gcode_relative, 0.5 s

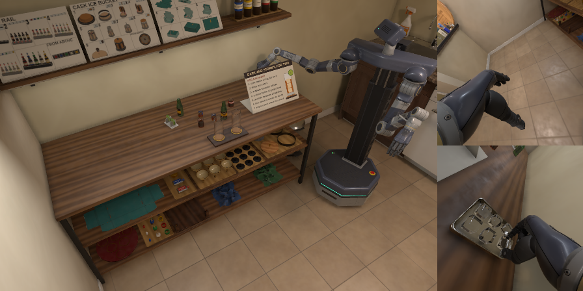R 206 -858 53, -6 -25 -97, 92 -39 4, 15, tips 15 25 124, 15 67 125, 7 44 66, -10 40 59, -21 40 54. L 380 311 63, 0 -4 -100, -100 4 -1, 96, tips 15 12 123, 21 -106 124, 4 -106 125, -13 -107 122, -28 -104 102. Base. Camera 2051 548 1328, -51 -54 -67, -71 71 -3

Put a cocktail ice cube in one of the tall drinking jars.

T1 G91 G1 X31.0 Y20.5 Z93.3 A0.0 B0.0 C0.0 S0.3
T1 M100 (middle) 0.1 1.0 -2.1
T1 M100 (ring) 0.1 0.9 -1.8
T1 M100 (little) -0.4 1.0 -2.1
